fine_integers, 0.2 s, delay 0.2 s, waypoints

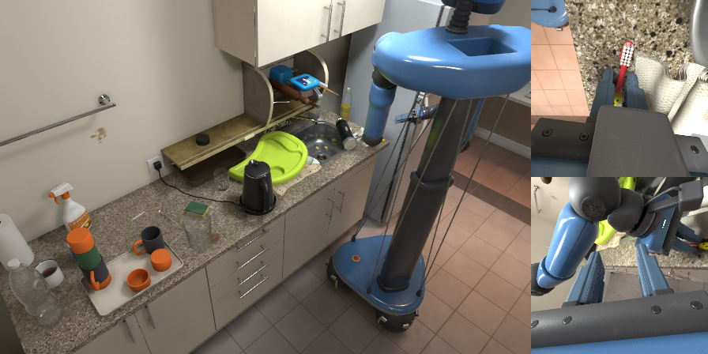R 373 -80 1066, 19 95 -26, 59 -32 -74, 41. L 431 8 876, 2 -5 -100, 94 33 0, 16. Base. Camera -1227 977 2167, 75 -15 -65, -20 -98 0
37296,-8042,106556,-18218,-4669,-6191,4089,43114,758,87591,17926,25296,-432,1595,0,0,0

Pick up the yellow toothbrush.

37334,-8016,106609,-18266,-4646,-6188,4089,43052,892,87582,17930,25298,-463,1604,30,-86,-6
